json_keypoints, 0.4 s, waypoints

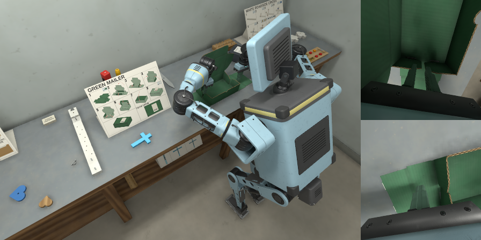R 510 -174 43, -4 11 -99, 1 99 11, 0. L 532 116 73, 3 0 -100, -99 10 -3, 22. Base. Camera -228 816 1053, 51 -35 -78, -57 -82 0
{"right": {"points": [515.0, -187.6, 162.3, 509.9, -184.3, 42.0, 510.1, -164.4, 44.2]}, "left": {"points": [529.1, 116.9, 193.3, 511.4, 118.4, 72.8, 553.4, 114.3, 73.9]}, "base": [0.0, 0.0, 0.000]}

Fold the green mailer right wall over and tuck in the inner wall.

{"right": {"points": [522.8, -266.0, 160.6, 523.5, -282.2, 41.3, 523.6, -262.2, 40.3]}, "left": {"points": [534.1, 117.4, 172.4, 511.3, 119.6, 52.4, 556.9, 115.2, 52.4]}}
